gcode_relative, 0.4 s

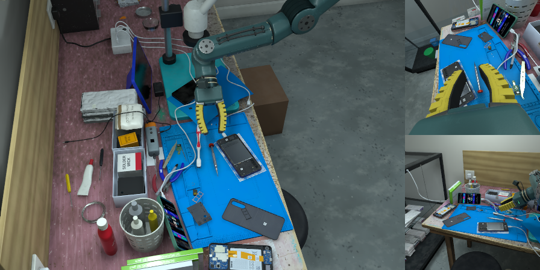R 357 192 101, 3 82 -57, 100 -4 0, 31. Camera 549 1008 1034, -13 -65 -75, -98 19 0

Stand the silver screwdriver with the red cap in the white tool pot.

G91 G1 X0.0 Y0.1 Z-30.1 A0.0 B0.0 C0.0 S30.2
